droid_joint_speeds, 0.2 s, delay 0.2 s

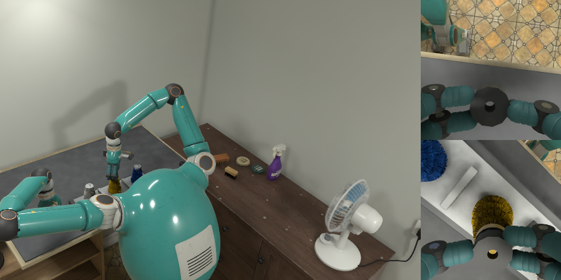R joints 154 41 -101 114 -49 66 135, 318 30 144, 0 -1 -100, -69 72 -1, 25, tips 0 -22 129, 12 18 130, -12 22 130. L joints 107 113 -85 139 -63 90 141, 246 338 63, -30 -3 -95, -7 100 -1, 24, tips 0 21 129, 12 -21 130, -12 -18 130. Torso joints 431. Base. Camera -915 769 1323, 57 -61 -56, -67 -73 11

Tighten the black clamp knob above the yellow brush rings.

[-0.13, 0.30, 0.36, 0.01, -0.05, 0.43, -0.39, 0.65, 0.000, -0.031, 0.002, 0.000, 0.048, 0.000, 0.000, 0.025, 0.001, 0.33, -0.70, 0.27, -0.28, 0.38, 0.28, 0.26, 0.93, 0.000, 0.000, 0.000, 0.000, 0.000, 0.000, 0.000, 0.000, 0.000, -0.005, 0.000, 0.000, 0.00]
